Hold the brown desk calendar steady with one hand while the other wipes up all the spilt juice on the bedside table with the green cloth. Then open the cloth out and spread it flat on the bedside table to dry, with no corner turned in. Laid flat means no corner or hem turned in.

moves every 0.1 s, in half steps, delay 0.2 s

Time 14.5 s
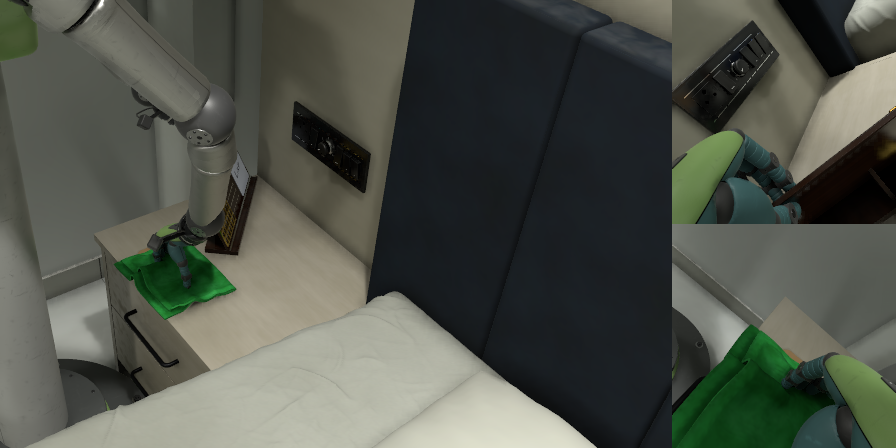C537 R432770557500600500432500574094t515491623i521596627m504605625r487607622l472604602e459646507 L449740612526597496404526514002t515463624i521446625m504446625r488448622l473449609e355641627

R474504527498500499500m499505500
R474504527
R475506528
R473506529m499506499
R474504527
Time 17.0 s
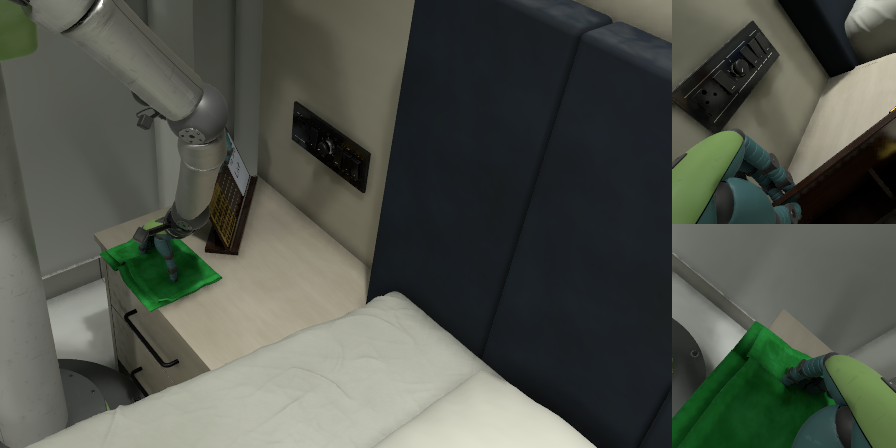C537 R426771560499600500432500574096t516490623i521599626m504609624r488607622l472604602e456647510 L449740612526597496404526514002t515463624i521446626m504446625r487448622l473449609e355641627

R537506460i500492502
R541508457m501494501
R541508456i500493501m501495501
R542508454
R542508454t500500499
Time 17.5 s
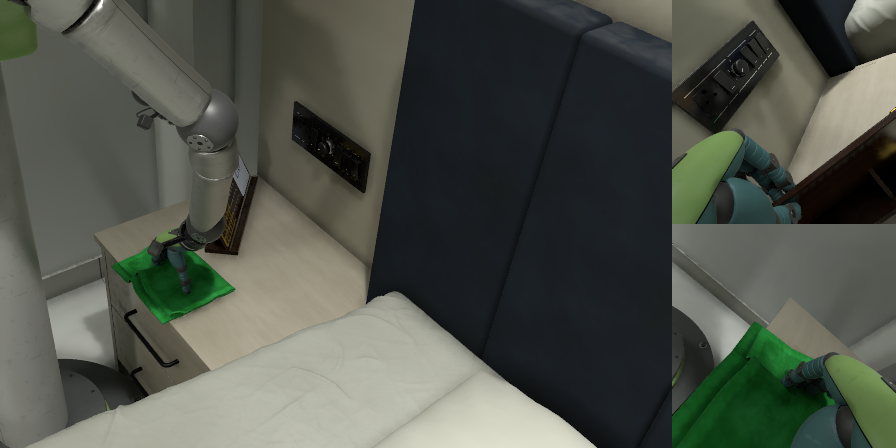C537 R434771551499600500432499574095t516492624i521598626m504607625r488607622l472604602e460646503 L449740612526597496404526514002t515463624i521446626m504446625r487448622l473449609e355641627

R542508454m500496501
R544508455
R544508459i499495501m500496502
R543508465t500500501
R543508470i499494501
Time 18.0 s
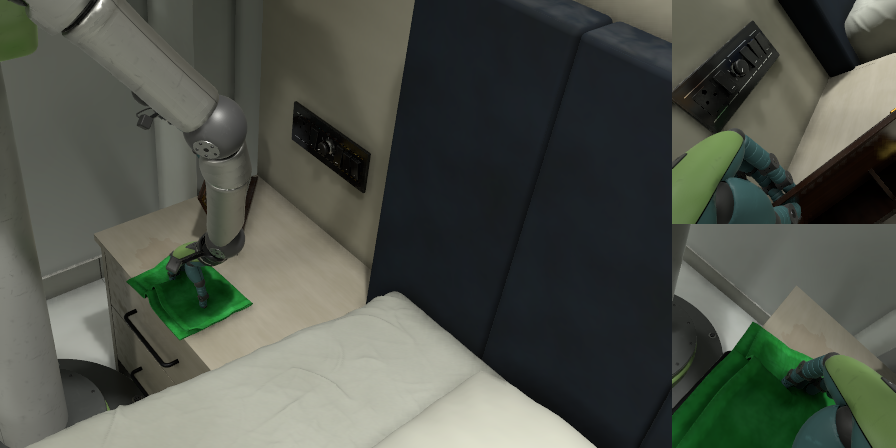C537 R445771541499600500432499573094t516493623i521597626m504606625r488607622l472604602e464645496 L449740612526597496404526514002t515463624i521446626m504446625r487448622l473449609e355641627

R543508474m499494501
R540508477t500499499
R536508482m499494501
R525508485
Rt500499500m499494501
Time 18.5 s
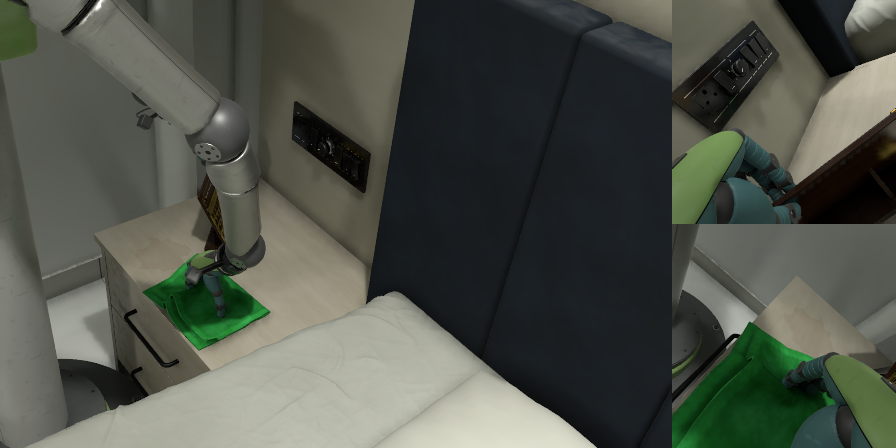C537 R454771536499600500432499573093t516494624i521597626m504607625r488607622l472604602e465644493 L449740612526597496404526514002t515463624i521446626m504446625r487448622l473449609e355641627

hold
hold
hold
Lm501500500r500502499
hold
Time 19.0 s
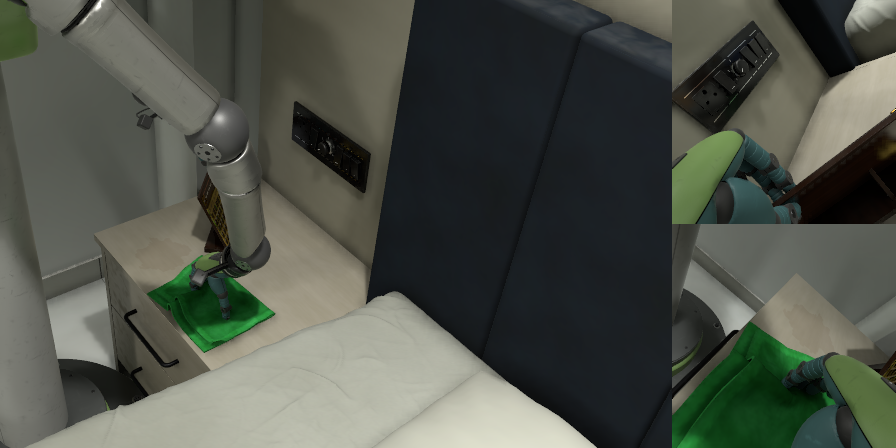C537 R456771535499600500432499573094t516493623i520597626m504607625r488607622l472604602e465644493 L449740612526597496404526514002t515463624i521446626m504446625r487448622l473449609e355641627

hold
hold
Ri500495501
hold
hold
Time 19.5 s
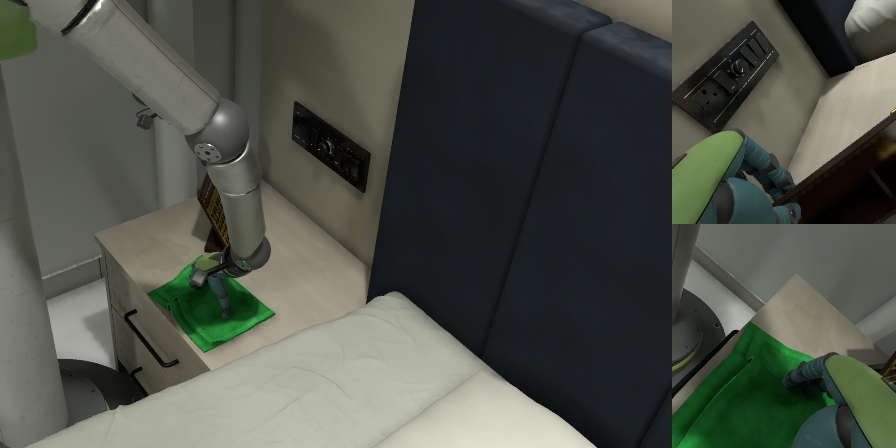C537 R456771535499600500432499573093t516493623i520597626m504607625r488607622l472604602e465644493 L449740612526597496404526514002t515463624i521446626m505445626r487448622l473449609e355641627

hold
hold
hold
Rm499494500
hold
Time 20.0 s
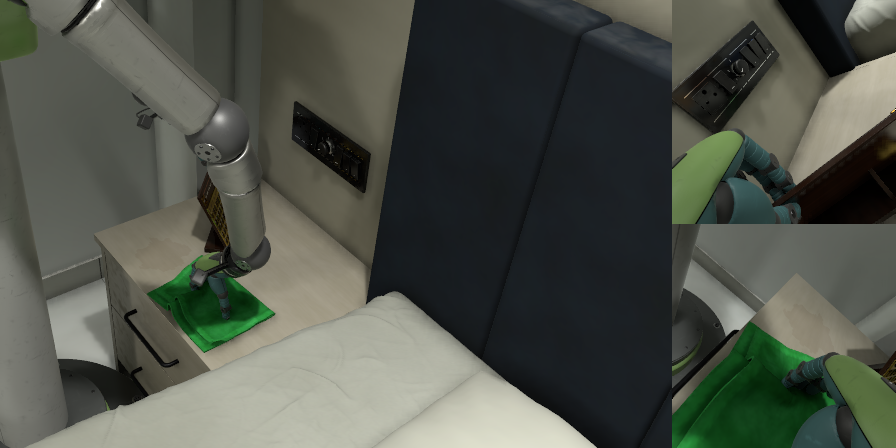C537 R456771535499600500432499573093t516493623i521597626m504606625r488607622l472604602e465644493 L449740612526597496404526514002t515463624i521446626m505445626r487448622l473449609e355641627

hold
Rm500496501
Rm500497501
hold
Rm501497501
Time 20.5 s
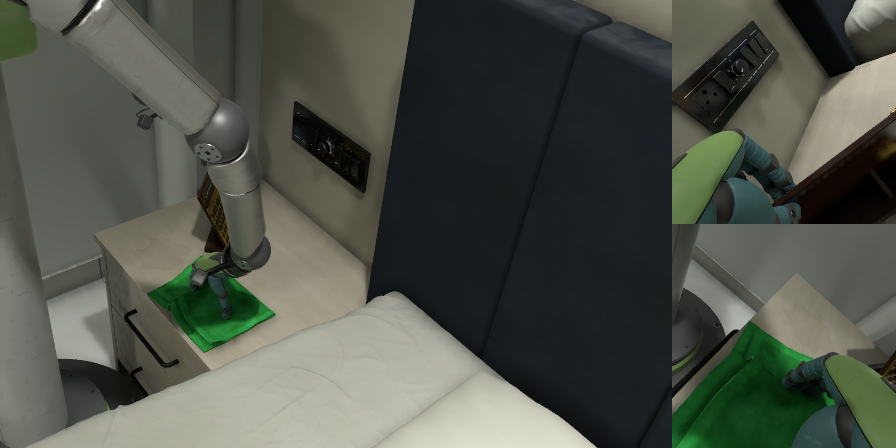C537 R456771535499600500432499573093t516493623i521597626m503605625r488607622l472604602e465644493 L449740612526597496404526514002t515463624i521446626m505445626r487448622l473449609e355641627

Rm501498501
hold
hold
Rm500498501
hold
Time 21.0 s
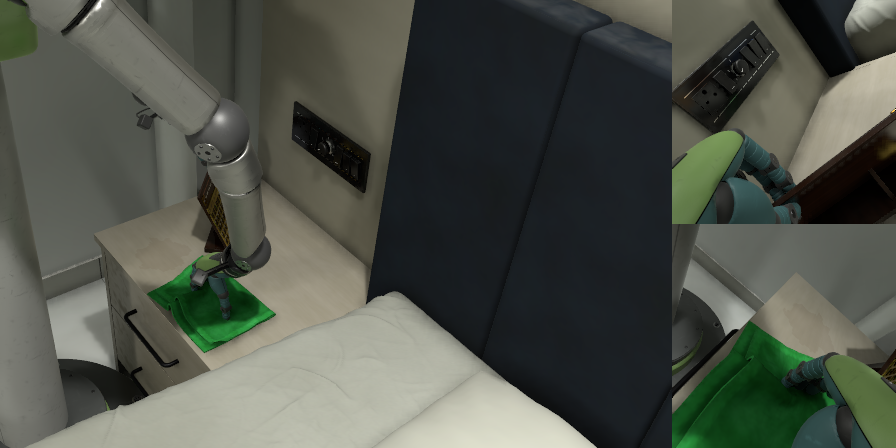C537 R456771535499600500432499573093t516493623i521597626m504605625r488607622l472604602e465644493 L449740612526597496404526514002t515463624i521446626m505445626r487448622l473449609e355641627

Rt499499499
Rm500499500
hold
hold
hold
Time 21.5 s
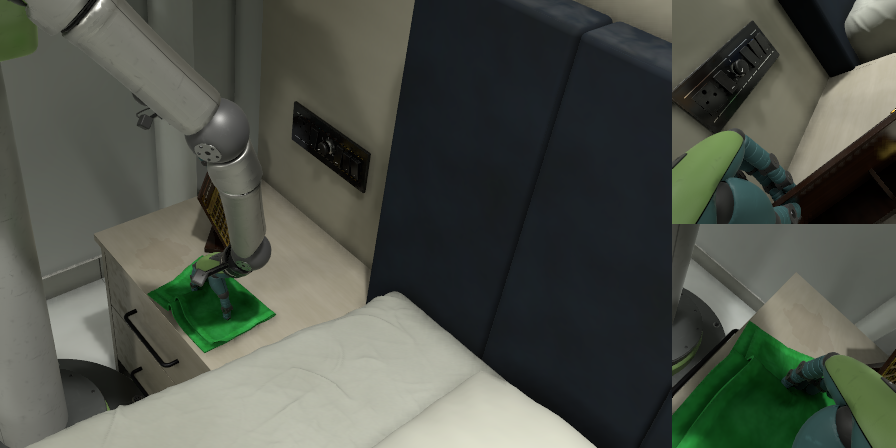C537 R456771535499600500432499574094t516493623i521597626m504606625r488607622l472604602e465644493 L449740612526597496404526514002t515463624i521446626m505445626r487448622l473449609e355641627

hold
Rm500499501
hold
hold
Rt501500500i499495501m501500501 Lt501490497m499500500r501503499
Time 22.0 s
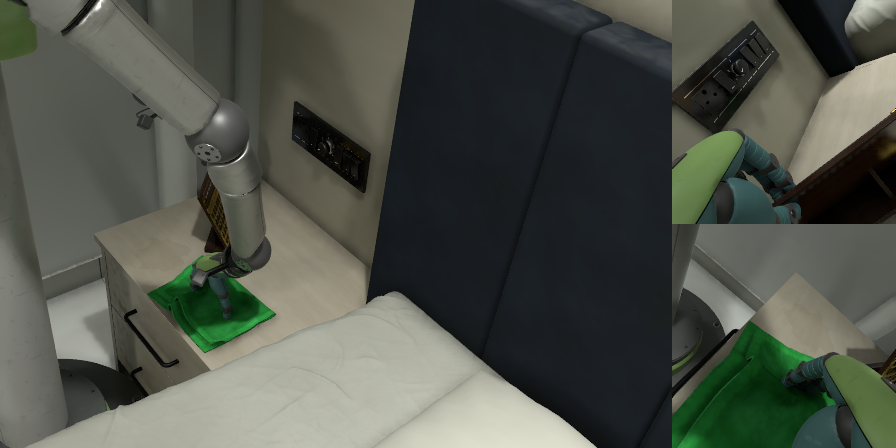C537 R456771535499600500432499574094t515492623i521597626m504606625r488607622l472604602e465644493 L449740612526597496404526514002t515463624i521446626m505445626r487448622l473449609e355641627

hold
hold
Lt500490497m500503499r500502499
hold
Rm500499500
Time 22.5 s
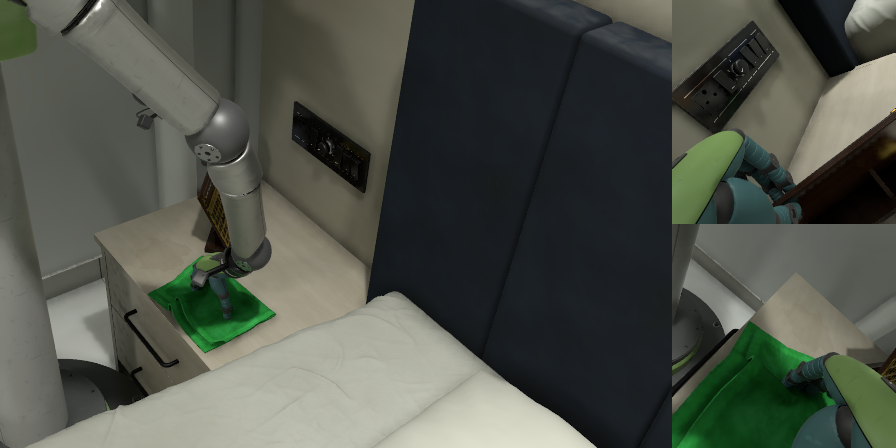C537 R456771535499600500432499574094t516493623i521597626m504606626r488607622l472604602e465644493 L449740612526597496404526514002t515463624i521446626m504445626r488448622l473449609e355641627

Rm500500499
hold
Ri499496501
Rm500500501
hold
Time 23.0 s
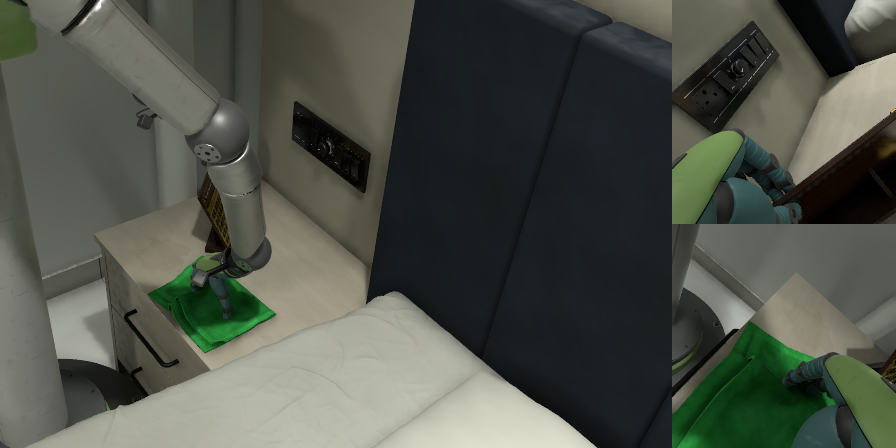C537 R456771535499600500432499574094t516493623i521597626m504606625r488607622l472604602e465644493 L449740612526597496404526514002t515463624i521446626m504446625r487448622l473449609e355641627

hold
Ri499497500
hold
Ri500498500
hold
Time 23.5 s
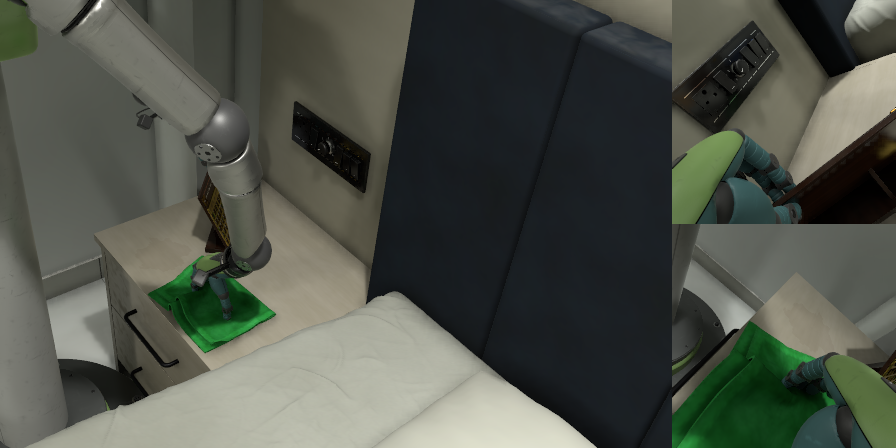C537 R456771534499600500432499574094t516493623i520598626m504607625r488607622l472604602e465644493 L449740612526597496404526514002t515463624i521446626m504446625r487448622l473449609e355641627

Ri500497501
Rt500499500
Ri499496501m500499500
hold
hold
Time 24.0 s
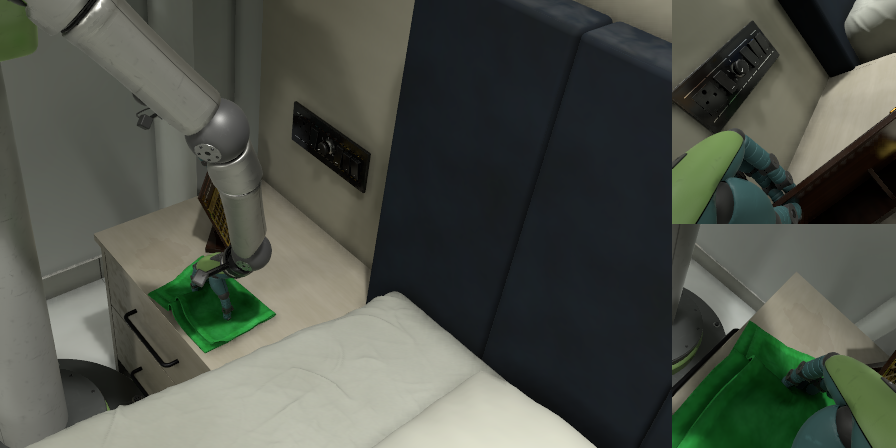C537 R456771534499600500432499574095t516493623i521598626m504607625r488607622l472604602e465644493 L449740612526597496404526514002t515463624i521446626m504446625r487448622l473449609e355641627

Lm500501499
hold
hold
Ri500497501
hold
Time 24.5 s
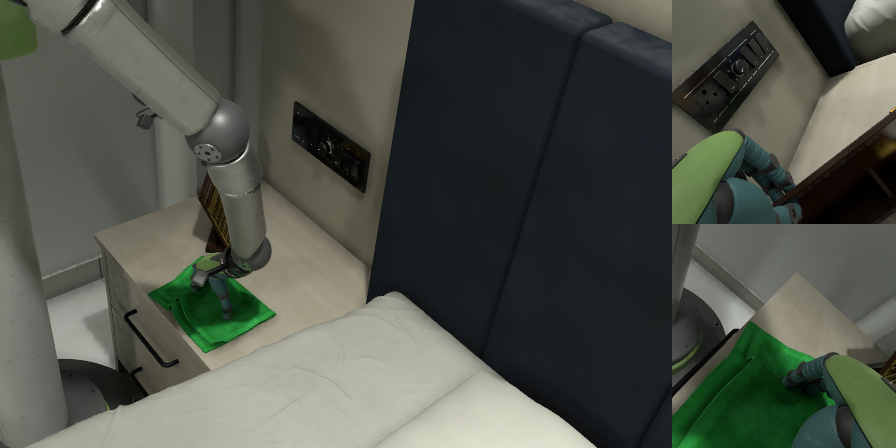C537 R456771534499600500432499574095t516492623i520598626m504607625r488607622l472604602e465644493 L449740612526597496404526514002t515463624i521446626m504446625r487448622l473449609e355641627

hold
Ri500498500
Ri500499500m500499501
Ri500500499
hold
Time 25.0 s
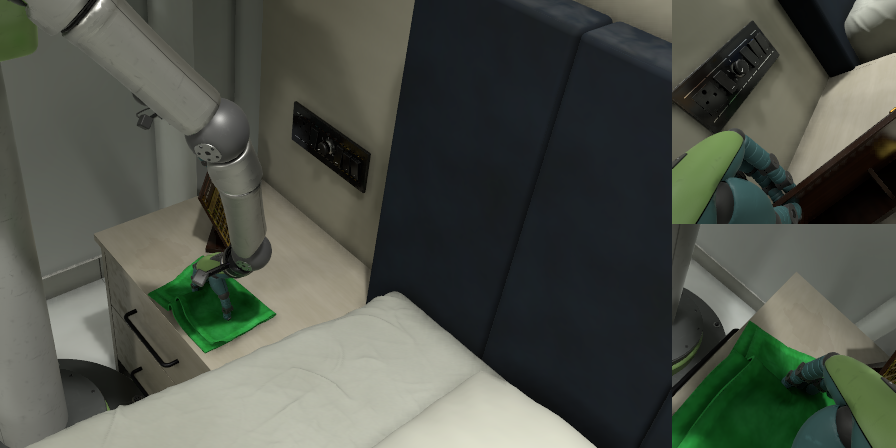C537 R456771534499600500432499574095t516492623i521598626m504607625r488607622l472604602e466644493 L449740612526597496404526514002t515463624i521446626m504446625r487448622l473449609e355641627

hold
Ri500499501m500498501
Ri500498501 Lm501500500
Ri500496501
hold
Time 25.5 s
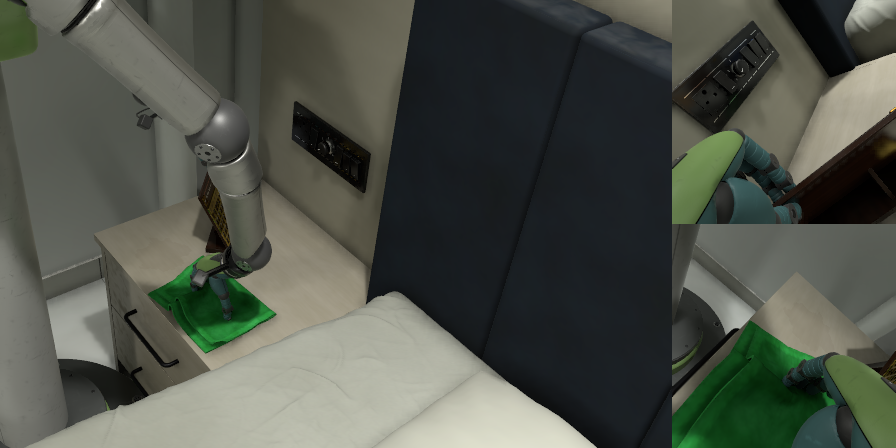C537 R456771534499600500432499574095t516492623i521598626m504607625r488607622l472604602e465644493 L449740612526597496404526514002t515463624i521446626m504446625r487448622l473449609e355641627

hold
hold
hold
Rm500498500
Ri499496501
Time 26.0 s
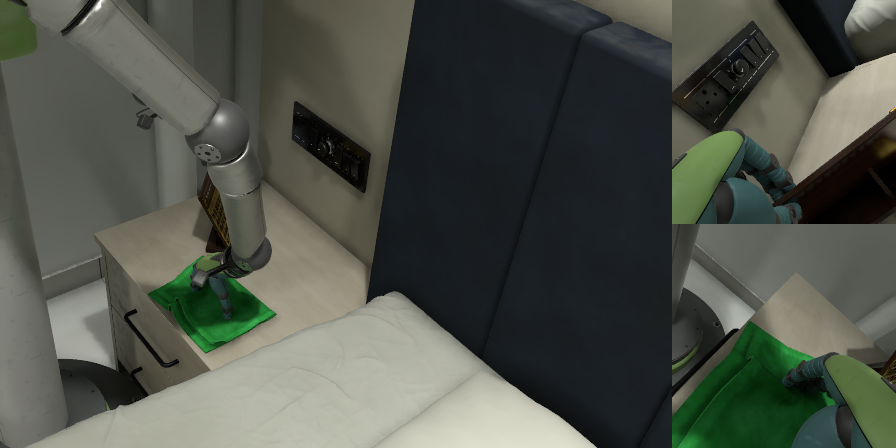C537 R456771535499600500432499574095t516492623i521598626m504606626r488607622l472604602e465644493 L449740612526597496404526514002t515463624i521446626m505446625r487448622l473449609e355641627

hold
hold
Ri500496501
hold
hold
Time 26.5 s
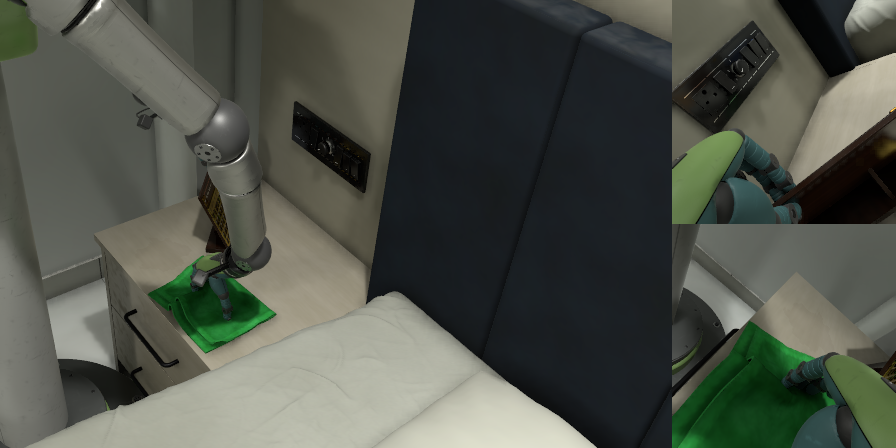C537 R456771535499600500432499574095t516492623i521598626m504606625r488607622l472604602e465644493 L449740612526597496404526514002t515463624i521446626m505446625r487448622l473449609e355641627

hold
hold
Rt501500500
Ri499497500
Rm500498501
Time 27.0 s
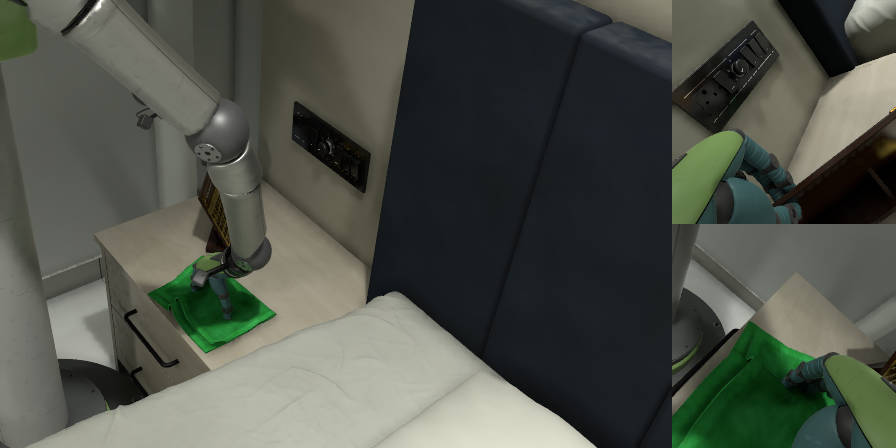C537 R456771535499600500432499574095t516492623i521597626m504606625r488607622l472604602e465644493 L449740612526597496404526514002t515463624i521446626m505446625r487448622l473449609e355641627

hold
Lt500491497i500507497m499500500
R499498497i500496501 Lt500496499i500503499r500501500
R497486496t500505502i500492502m500492500r500495500l500496502 Lt500501500i500499500m501500500r500499500
R490482497499500497500t500503502m500494500r500497500l500498501e522480477 Lm501499500l500499500
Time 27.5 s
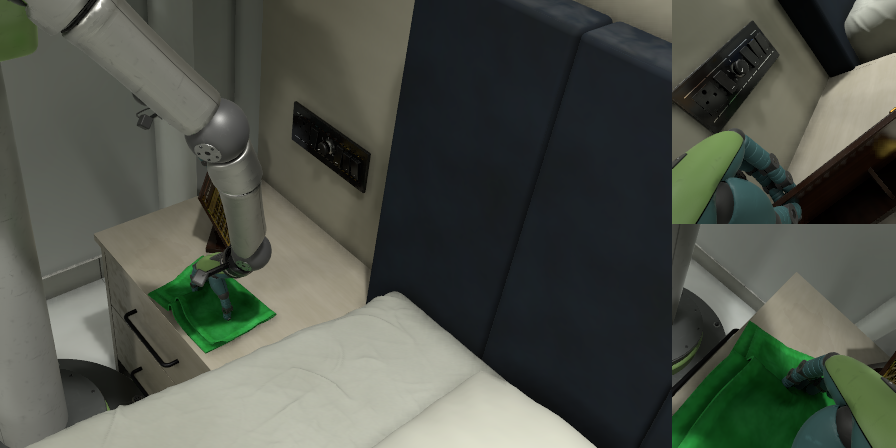C537 R456771535499600500432499573095t516492623i520598626m504606625r488607622l472604602e465644493 L449740612526597496404526514002t515463624i521446626m504446625r487448622l473449609e355641627

R483482498503500495500t499502502i500499501m500494500r500495500l500496502 Li500501500m501500500
R474486499503500493500i500506499m500499500r500497500 L498492499i499500500m500499500
R467490500506500492500t499501500i500508498r500499500l500502499 L501480498t500501500r500499500l500499500
R461494499506500492500t499503500m500497500r500495500l500501500 L499472497t500506500i500490500m500493500r500492500l500492500
R461498497506500492500i501504498m500496500l500499501 L499466497t500505500i500491499m499494500r500495500l500491500
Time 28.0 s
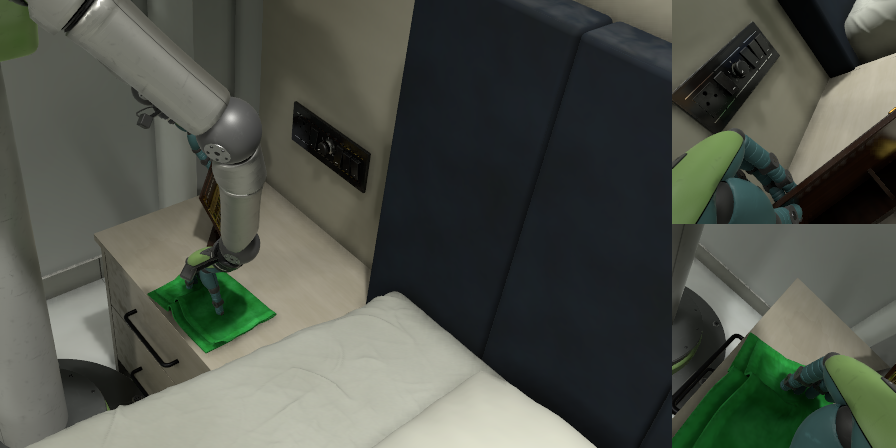C537 R452766534504600501432501573087t515495625i520594627m504599626r488601622l472600605e470640487 L449739612526597496404526514005t515465625i521444626m505445625r487447622l473448609e354642627

R463502498506502492500t500503500i501498498m500495500r500495500l501493503 L499464502t500504500i501494499m499495500r500492500
R466506497508502493500t500503500m500495500r500495500l500496502 L500468504t500507500i500494500m499492500r501491500l501492500
R469512496505500494500i500497498m500495500r500495500l500494503 L501478503t500511500i500491500m500488500r500486500l500488500
R474514499504500495500t500504500i500500499m500495500r500495500l500494503 Lt500509500m500490500r500490500l500489500
R484518501504500497500t500504500i500496500m500495500r500495500l501493503 L501498498r500493500l499491500
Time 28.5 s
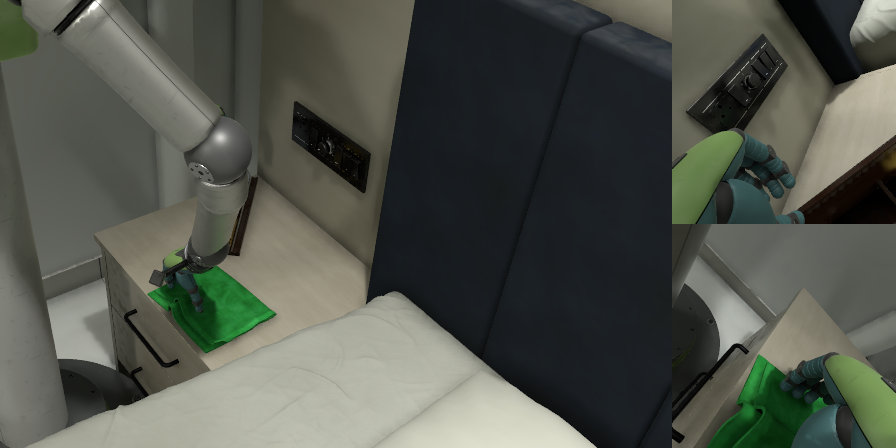C537 R442767533511599508433502574078t515499625i521592626m504593626r488594622l472597606e468643478 L449731612526597497404526514024t515473625i521433626m504435625r488435622l473436610e342648623

R494522499i500495500m500496500r500496500 Lt500501500
R498516499t500502500r500497500
Rt500502500
hold
Rt500503500
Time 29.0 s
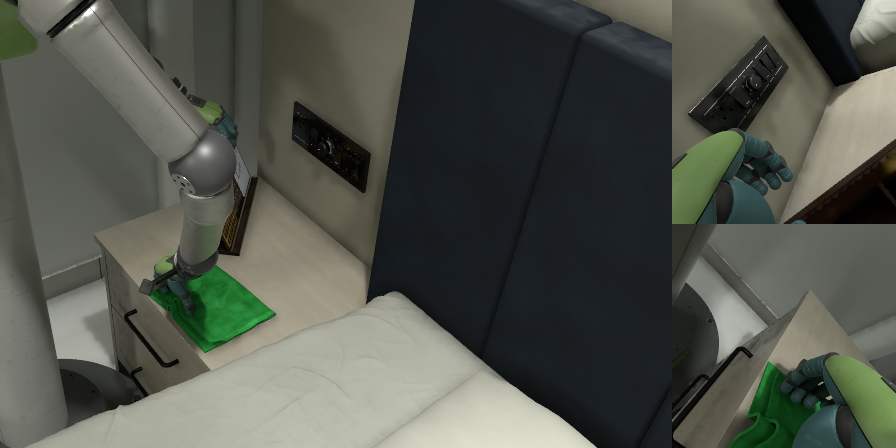C537 R439770534512599510433501574069t515503625i521588625m504586625r488587622l473589609e462647476 L449730612526597497404526514038t515480625i521427625m504427625r488426622l472425610e341649622

Rt500501500i500501500m500503500r500503500l500503499
R501506498m500504500
R500506500500502500500t501499499i500502500m500505499r500503500
R498506504502502501500t501496499i500505500m500507499r500504500l500503499
R498504504502502501500t501498500i500504500m500505500r500502500l500501500
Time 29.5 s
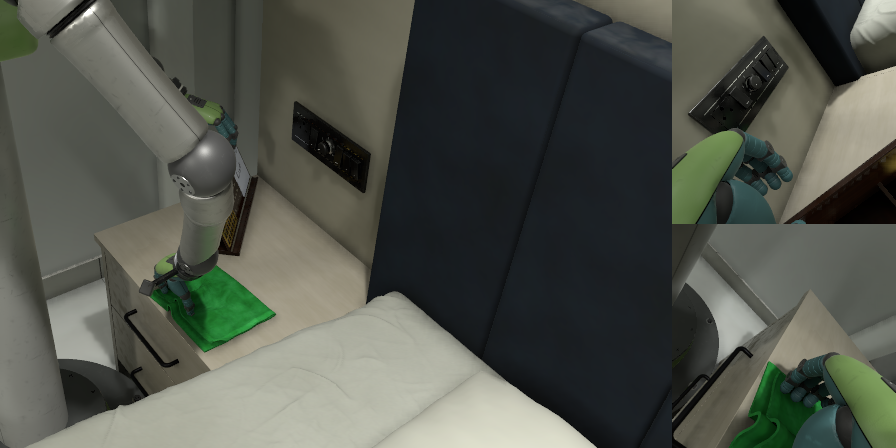C537 R439770534512599510433501574070t514504625i521589625m504589625r488590622l473592608e462647476 L449730612526597497404526514038t515480625i521427625m504427625r488426622l472425610e341649623

R497504505500504500500t501494500i501509500m500508500r500505500l499504498
R497504505500504500500t501498500i501504500m500502500r500501500l500501500
R497504505t501493500i501509499m500506500r500505500l500505498
R498504504500502500500t501496500i501505499m500501500r500502500l500502500
R497504505500504500500t501491500i501510499m500505501r500507500l500505497
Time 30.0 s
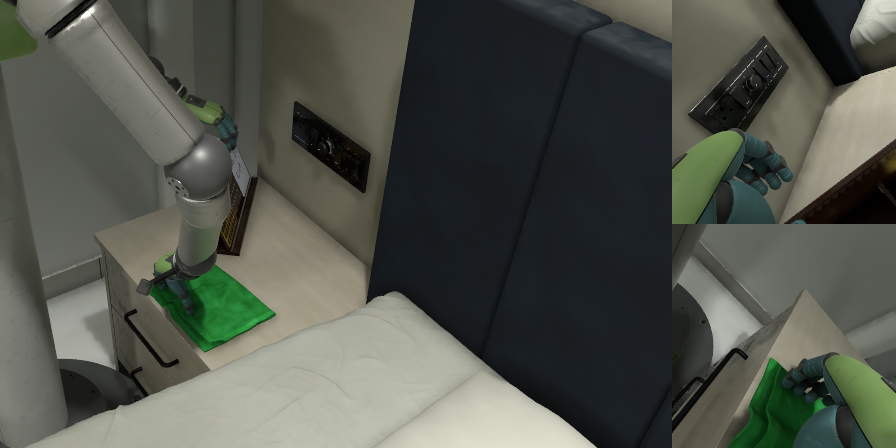C537 R439770535511599511435499576082t515498624i521595625m504596625r488594622l472595607e461648475 L449730612526597497404526514038t515480625i521427625m504427625r488426622l472425610e341648623

R496504505500504500500t501494499i500506499m500500501r500503500l500502499
R496504505500504500500t502492498i500508498m500506501r500507500l500505498
R498504504t502492497i500507497m500507500r500506500l500504498
R499504502500502500500i500505498m500508499l500503498
Rt502495498i500501499m500506499
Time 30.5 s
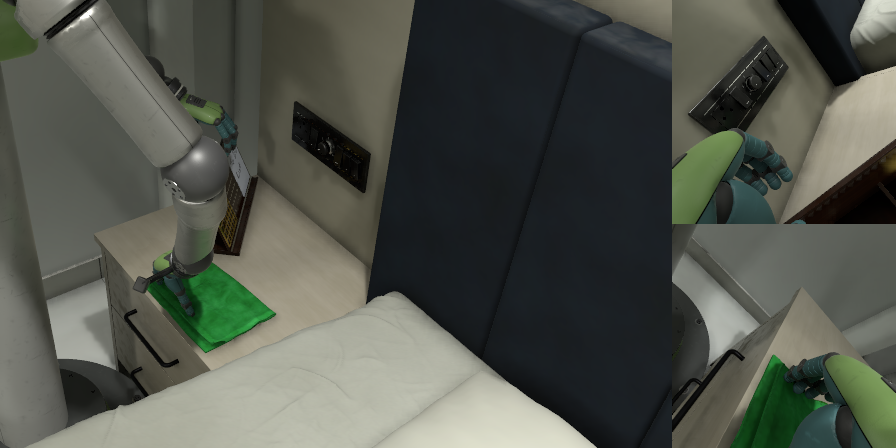C537 R438771536512599511437499578096t514490624i521606624m504601626r488602622l472601604e460649475 L449730612526597497404526514038t515480625i521427625m504427625r488426622l472425610e341648623

R499502502i500498501m500505499
Rt502499500i500495502m500505499
Rt501500500i500493502
Rt501502500i500492502
Rt501504500i500492502
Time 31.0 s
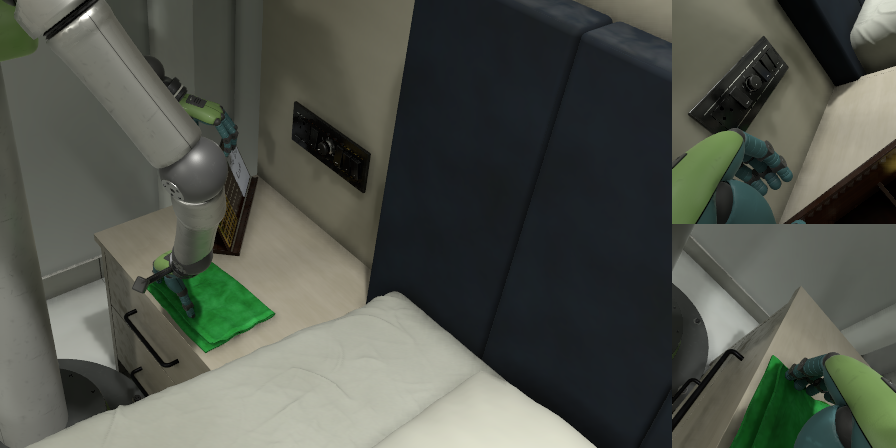C537 R438771537512599511438498578096t516485622i521607624m504606625r488606622l473600605e459650475 L449730612526597497404526514038t515480625i521427625m504427625r488426622l472425610e341648623

Rt502505501i500492502
Rt502505502i500491503m499500500
Rt502505502i500491503m500499500
Rt503504501i500491502
Rt503504501m500498501
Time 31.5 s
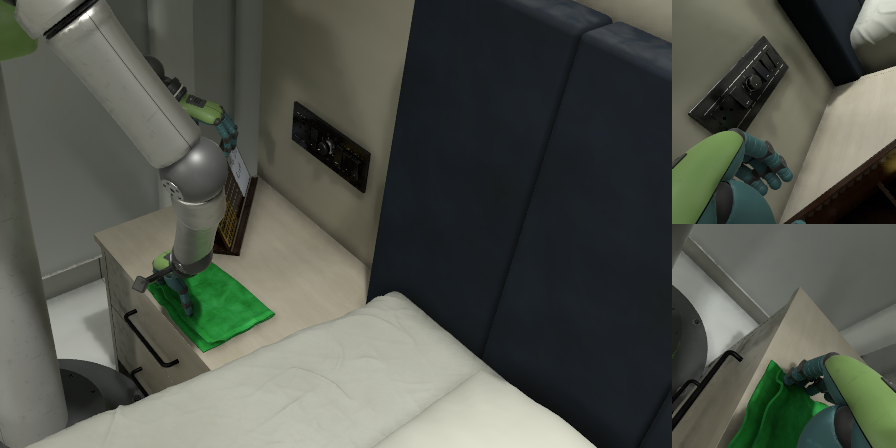C537 R437771537511599512438498578096t517488622i521600626m504608625r488606622l473600605e459650475 L449730612526597497404526514038t515480625i521427625m504427625r488426622l472425610e341649623

Rm500498500
Rm500498500
hold
Ri501496501
hold
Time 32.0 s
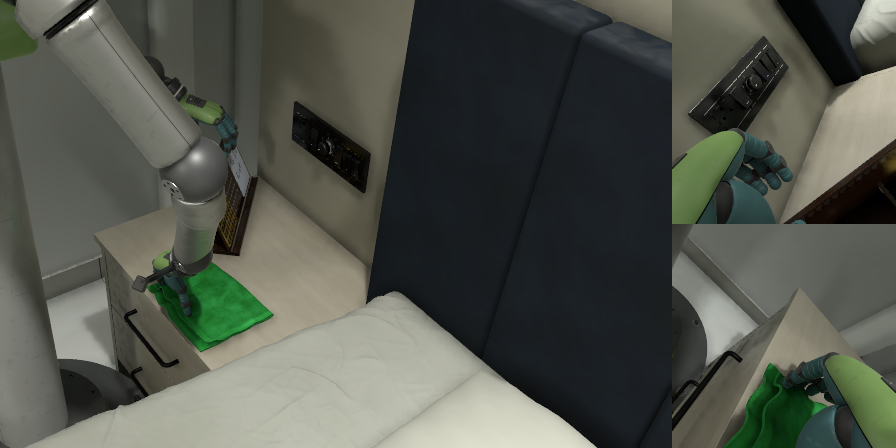C537 R437770537511599512438498578095t519491623i520596627m504605625r488606622l473600604e460649475 L449730612526597497404526514038t515480625i521427625m504427625r488426622l472425610e341649623

hold
Rt501502500
hold
hold
Ri501497500
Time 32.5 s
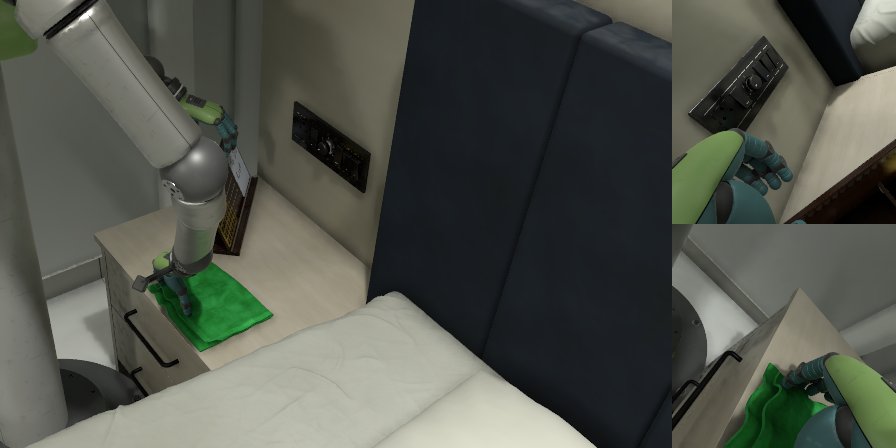C537 R437770537511599512438498578095t520491623i521596627m504605625r488606622l473600604e460649475 L449730612526597497404526514038t515480625i521427625m504427625r488426622l472425610e341648623

hold
Rt499501500
R502504496t499502500i500496501
R502490496t499501500i500495501
R503476495t499501500
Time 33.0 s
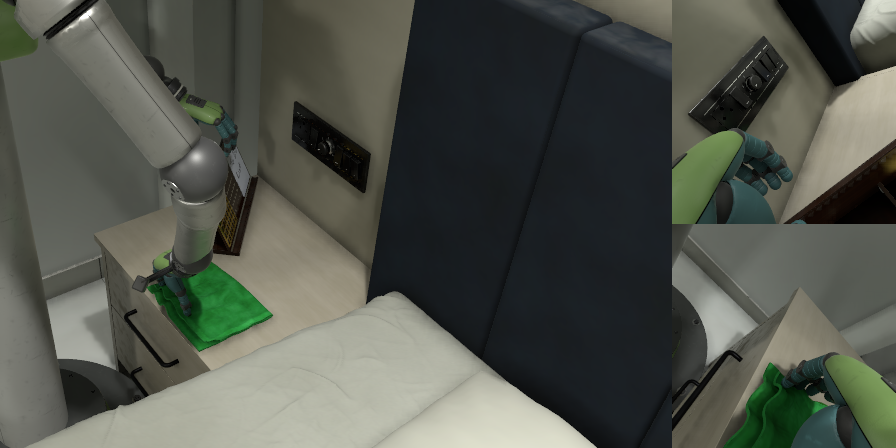C537 R437770537511599512438498578094t520492623i521597626m504605625r488606622l473601604e460649475 L449730612526597497404526514038t515480625i521427625m504427625r488426622l472425610e341649623

R504466495t498499501
R502464496t497497501i500508499
R501476498t497497500i500511498
Ri500510498
hold
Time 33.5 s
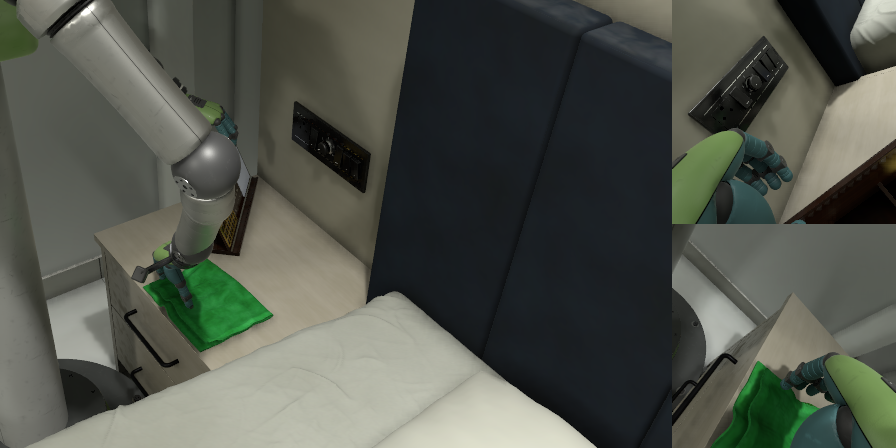C537 R438763536512599511438499578096t517490624i521598627m504605625r488606622l473601604e464645471 L449730612526597497404526514038t515480625i521427625m504427625r488426622l472425610e341648623

hold
R500500500
Ri499501500m500495500r500499500
Rt500499500i498501499m500472496r500481501l499498501
Ri496501499m501448476r501451488l502470504
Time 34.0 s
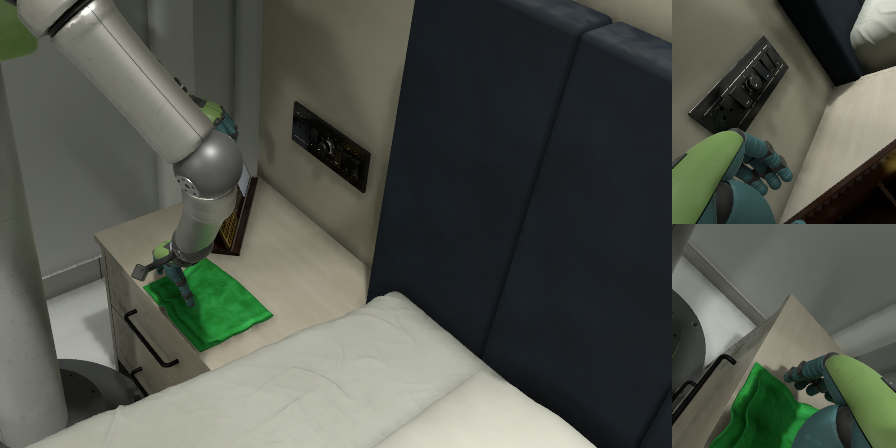C537 R438763536512599511438499578096t515489623i521604625m504605625r488606622l473601604e465644471 L449730612526597497404526514038t515480625i521427625m504427625r488426622l472425610e341648623

Rt500499500i496502499m502450458r502439459l506443487
Ri497504499m502471457r502458450l507445458
Ri498503499m501490474r502485463l504473453
Rr501498485l501496471
Rm500499497l500501493
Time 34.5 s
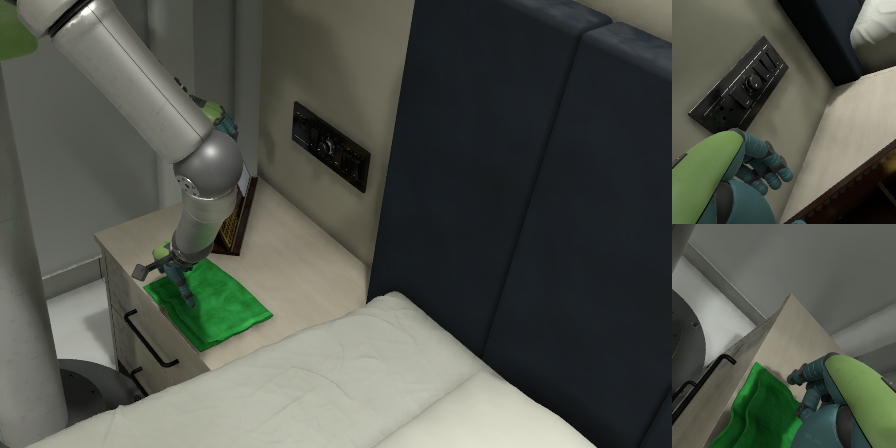C537 R438763536512599511438499578072t515488623i516604624m506545580r490540578l479538578e465644471 L449730612526597497404526514038t515480625i521427625m504427625r488426622l472425610e341649623

Rr500501495l500500497
Lt500503500i500496501m500503499r500501499
Rr500500498 Lt500512501i498485502m500516489r500511496l501504499
Rr500500499 Lt500523501i496476501m501527471r501527479l504521491
Lt500527498i495477498m502523461r502531460l506534474
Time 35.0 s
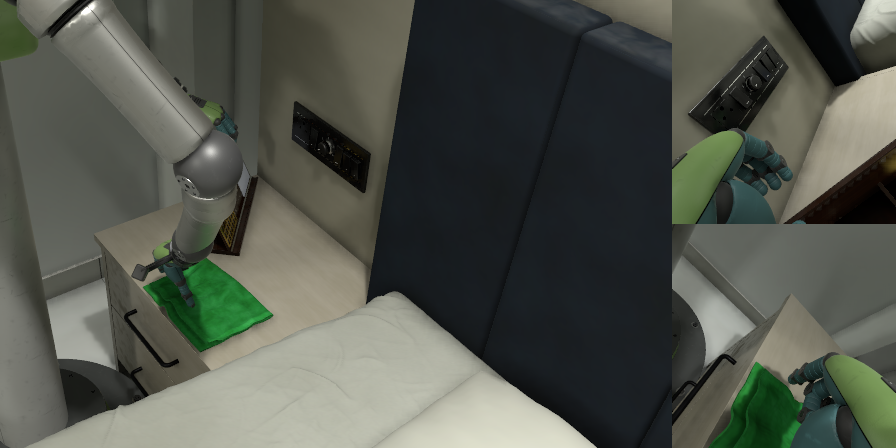C537 R438763536512599511438499578071t515488623i515605624m506544575r490540567l479539560e465644471 L449730612526597497404526514039t515481625i521424626m504429624r488427621l472425610e341649623

Lt500520497i496483496m502512467r503521455l505529458
Li498492497m501503482r501506468l502513462
Lm500502492l501502481
Lm500500494
Lr500500498l501500498
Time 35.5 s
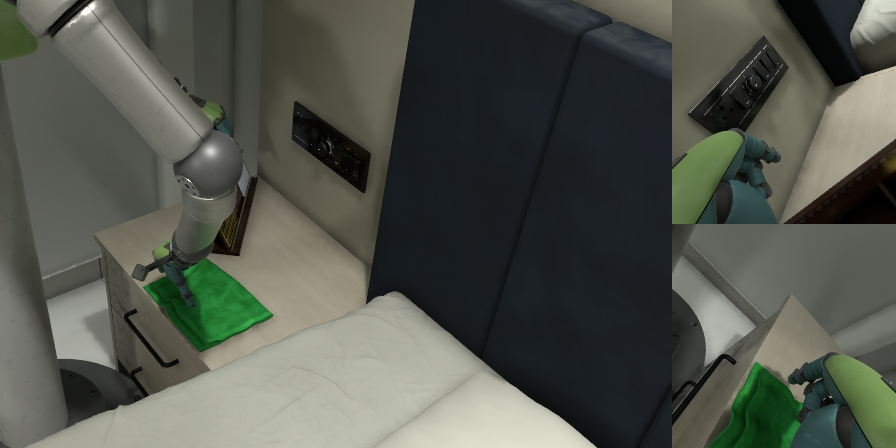C537 R438763536512599511438499578071t515488623i515605624m506544575r490540566l479539560e465644471 L449730612526597497404526514069t515511623i515398625m506456579r490460569l478461564e341649623

hold
hold
R505502494t500502501i500498501 L490498489501508503500t500498501i500499500l500500498
R509502486499500502500t500504501i500496501m500500499 L480498477505516504500t501496501i500504501
R509502482t500516504i500484504m500500497r500500498l500501498 L469496467508524506500t500485503i500515503m500500498r500499498l500500497e490486517
